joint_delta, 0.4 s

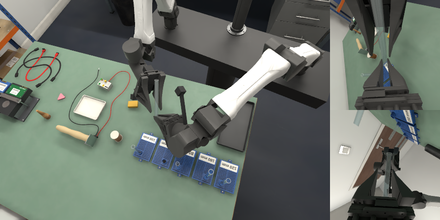R joints 13 27 129 -66 44 -26, 526 -83 161, 52 85 1, -76 47 -45, 38. L joints 23 59 51 38 45 92, 541 -67 133, 8 -80 -60, -80 31 -51, 13. Camera 711 137 731, -31 -30 -90, -51 85 -10

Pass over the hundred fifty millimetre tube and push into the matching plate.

R505500496516510500496 L500500500500500500495
